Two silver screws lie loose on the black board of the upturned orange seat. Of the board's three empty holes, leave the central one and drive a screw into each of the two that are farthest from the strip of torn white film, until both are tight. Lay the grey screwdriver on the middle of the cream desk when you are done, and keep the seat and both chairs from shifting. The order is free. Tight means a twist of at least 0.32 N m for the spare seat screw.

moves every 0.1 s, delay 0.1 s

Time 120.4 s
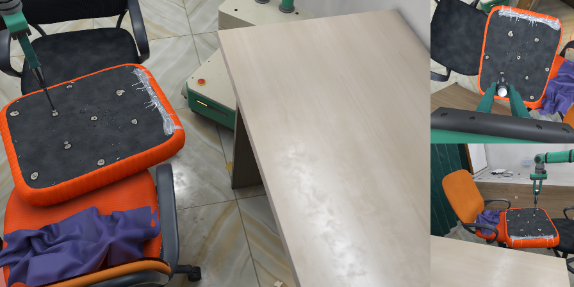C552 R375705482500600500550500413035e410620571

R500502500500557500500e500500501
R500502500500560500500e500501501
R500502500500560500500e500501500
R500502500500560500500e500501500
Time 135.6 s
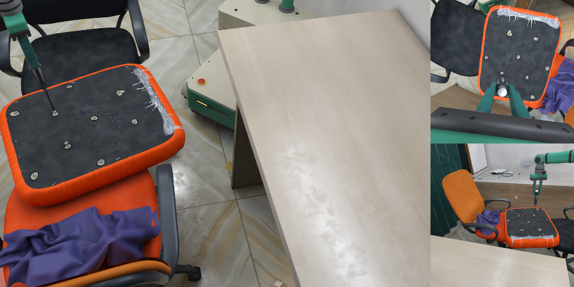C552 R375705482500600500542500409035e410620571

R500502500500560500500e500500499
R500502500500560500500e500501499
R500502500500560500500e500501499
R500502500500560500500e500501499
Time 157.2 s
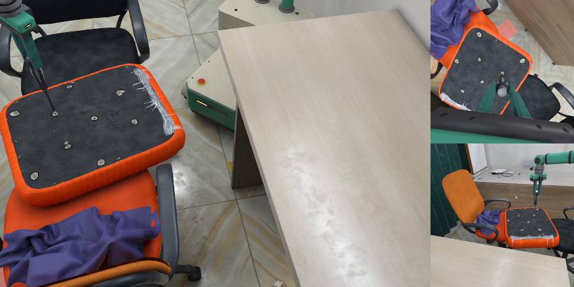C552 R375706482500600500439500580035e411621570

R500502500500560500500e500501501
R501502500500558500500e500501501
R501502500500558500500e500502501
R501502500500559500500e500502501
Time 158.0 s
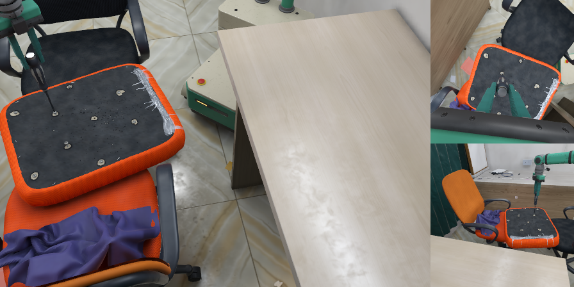C552 R375706482500600500589500546035e411622570

hold
hold
hold
R500498500500476500500
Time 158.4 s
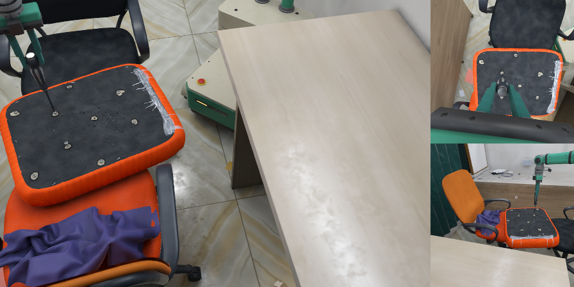C552 R375706482500600500594500534035e411622571

R500495500500451500500e499497501
R500495500500442500500e499496500
R500498500500441500500e500498500
R500500500500442500500e500499499
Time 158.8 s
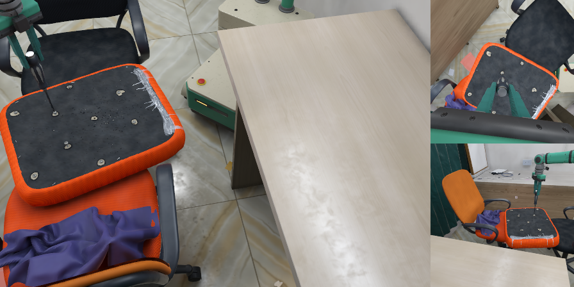C552 R375705482500600500551500586035e410621571

R500499500500443500500e500499499
R500499500501442500500e500499499
R500499500501441500500e500500499
R500499500500441500500
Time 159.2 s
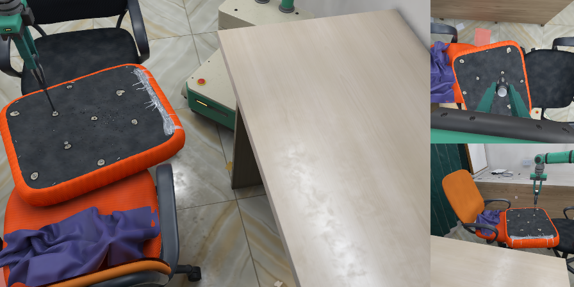C552 R375705482500600500477500597035e410621571

R499499500500441500500e500499500
R500500500500441500500e500498500
R500499500500441500500e500498500
R500500500500441500500e500499500
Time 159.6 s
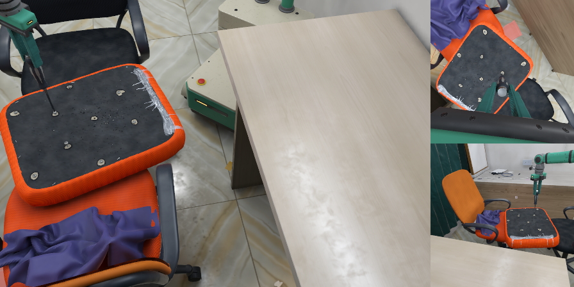C552 R375705482500600500406500534035e410621571

R500499500500441500500e500499500
R500499499500441500500
R500499499500441501500e500500500
R500500500500440501500e499499501
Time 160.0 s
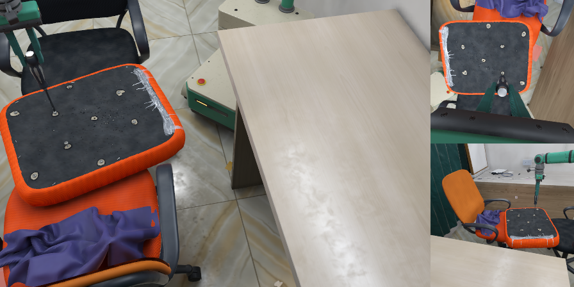C552 R375705482500600500409500458035e411621571

R500499501500440500500e499499501
R500499500500441500500e500499500
R500499500500441500500e500499500
R500500500500441500500
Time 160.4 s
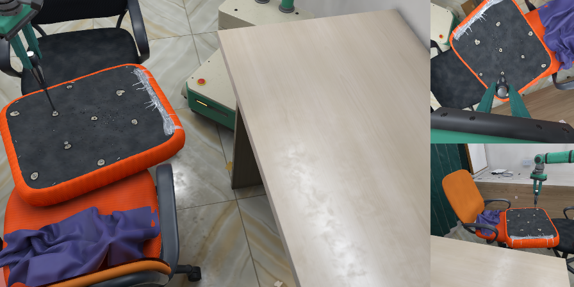C552 R375705482500600500476500403035e411620571

R500500500500444500500e500500500
R500503500500463500500
R500505500500488500500
R500505500500520500500
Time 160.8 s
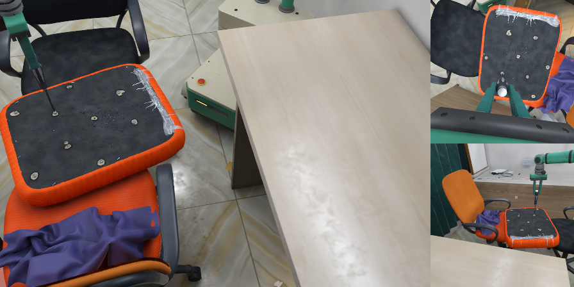C552 R375706482500600500549500413035e411621571

R500502500500545500500e500501499
R500502500500557500500
R500502500500560500500e500500500
R500502500500560500500
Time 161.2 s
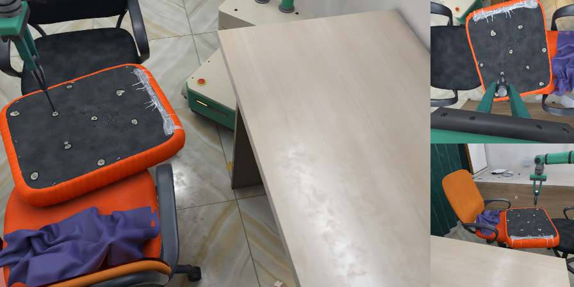C552 R375706482500600500499500400035e411622571

R500502500500560500500e500501500
R500502500500560500500e500500501
R501502500500560500500e500500501
R501502500500560500500e500501501
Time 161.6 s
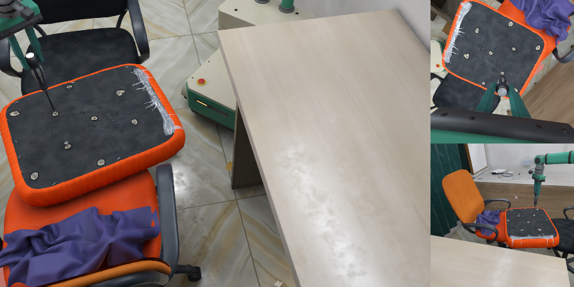C552 R375706482500600500421500438035e411621570

R500502500500560500500e500502501
R500502500500560500500e500502501
R500502500500561500500e500501501
R501502500500560500500e500501501
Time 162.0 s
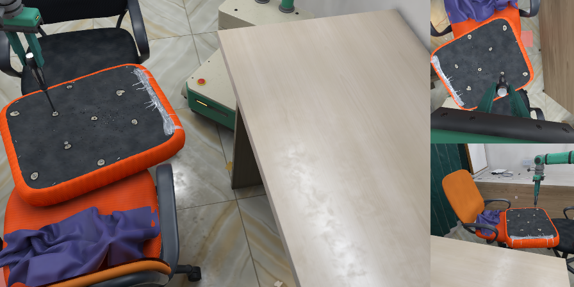C552 R375707482500600500403500522035e411622570

R500502500500560500500e500502501
R501502500500560500500e500502501
R501502501500560500500e500501501
R501502501500559500500e500501501
